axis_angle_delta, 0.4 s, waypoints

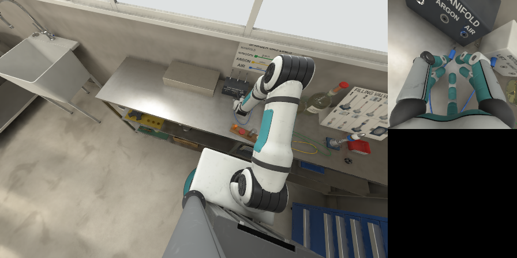R 675 66 62, 71 -1 -70, -23 -95 -22, 32, tips 0 -24 147, 23 -7 146, 14 19 147, -14 20 146, -23 -7 147. Base. Camera -1 207 908, 38 13 -92, 33 -94 0

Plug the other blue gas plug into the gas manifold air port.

position: 3.3 -0.2 -3.4; rotation: -0.09 0.16 0.98 1.3; gripper: 3.2; thumb: 0.0 0.0 0.0; index: 0.0 0.0 0.0; middle: 0.0 0.0 0.0; ring: 0.0 0.0 0.0; little: 0.0 0.0 0.0
base: 0.0 0.0 0.0
